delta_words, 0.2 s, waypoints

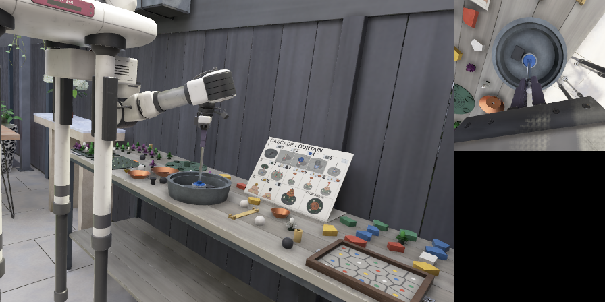R -79 217 1349, 0 100 0, -4 0 -100, 11. Base. Camera 446, 2 17 98, 99 -11 0

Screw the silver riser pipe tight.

R left 1 down 1 away 1 cw 28 close 11 B500500500
